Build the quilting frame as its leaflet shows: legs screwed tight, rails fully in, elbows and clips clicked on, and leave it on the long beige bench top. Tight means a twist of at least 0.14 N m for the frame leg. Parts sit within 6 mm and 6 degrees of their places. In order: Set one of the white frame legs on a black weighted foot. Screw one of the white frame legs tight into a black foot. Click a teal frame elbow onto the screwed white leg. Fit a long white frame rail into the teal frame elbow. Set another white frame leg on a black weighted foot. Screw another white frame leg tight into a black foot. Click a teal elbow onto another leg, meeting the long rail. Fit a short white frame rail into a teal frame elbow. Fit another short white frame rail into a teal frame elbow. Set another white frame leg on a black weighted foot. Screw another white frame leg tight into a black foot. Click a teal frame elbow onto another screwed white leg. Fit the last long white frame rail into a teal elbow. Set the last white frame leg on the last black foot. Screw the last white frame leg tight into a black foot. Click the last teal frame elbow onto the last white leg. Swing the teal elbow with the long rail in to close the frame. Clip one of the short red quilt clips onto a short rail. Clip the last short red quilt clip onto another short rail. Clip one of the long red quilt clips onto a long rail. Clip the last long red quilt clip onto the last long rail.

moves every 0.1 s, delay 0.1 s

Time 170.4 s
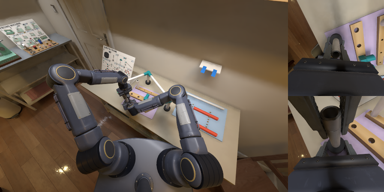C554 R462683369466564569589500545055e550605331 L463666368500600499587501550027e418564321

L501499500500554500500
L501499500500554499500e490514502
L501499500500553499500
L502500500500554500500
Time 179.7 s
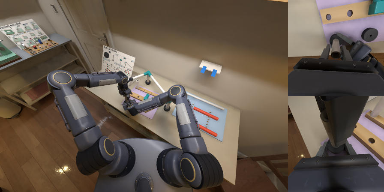C554 R462683369466564569589499545055e549606331 L463666368500600499581500442038e411572322

L501499499501447501500
L501499499500447500500
L501499499500447500500e508492500
L500499499500446500500
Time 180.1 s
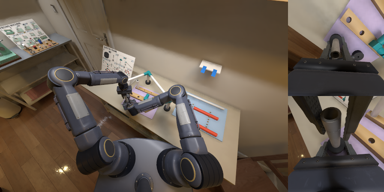C554 R462683369466564569589500545055e549605331 L463666368500600499598500518038e416567321

L501499499500447500500
L501499499500446501500e511491500
L501499499501447501500
L500499499501447500500
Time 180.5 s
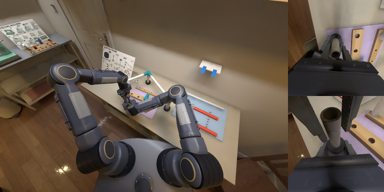C554 R462683369466564569589500545055e549605331 L463666368500600499555501584038e420563321

L501499499500447500480e511492499
L501499499500447500500
L501499499500451500500
L501499499500469500500
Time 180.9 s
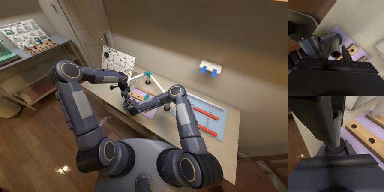C554 R462683369466564569589500545055e549605331 L463666368500600499479501598038e425558320

L500499499500488501500
hold
hold
hold
